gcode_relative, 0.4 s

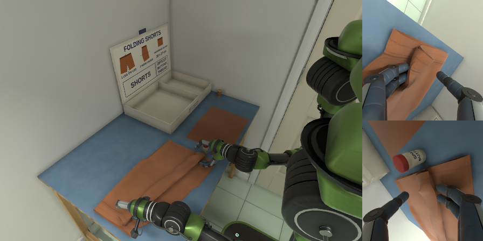R 438 -112 51, 67 0 -74, -70 34 -63, 55, tips 0 -36 146, 12 35 147, -12 35 147. L 544 269 50, 67 0 -75, 70 34 63, 55, tips 0 37 145, 12 -36 147, -12 -36 146. Base. Camera 189 505 822, 38 -66 -65, -85 -52 2

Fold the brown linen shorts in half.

T1 G91 G1 X-2.3 Y0.3 Z2.2
T2 G91 G1 X-1.7 Y0.3 Z1.9 A0.0 B0.0 C0.0 S55.0
